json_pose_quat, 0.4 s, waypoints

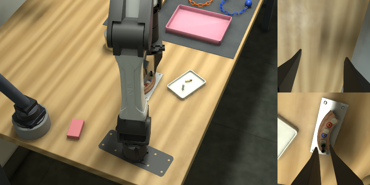R 301 -214 51, 0 0 -100, -53 85 0, 21. L 393 295 111, 2 -2 -100, 1 100 -2, 75. Camera -511 -702 1029, 55 36 -75, 50 -86 -5
{"right": {"position": [0.301, -0.214, 0.051], "rotation": [0.002, -0.275, 0.962, 0.000], "gripper": 0.021}, "left": {"position": [0.393, 0.295, 0.111], "rotation": [0.010, 0.006, 1.000, -0.010], "gripper": 0.075}}

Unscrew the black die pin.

{"right": {"position": [0.304, -0.211, 0.051], "rotation": [0.000, 0.134, 0.991, 0.000], "gripper": 0.020}}
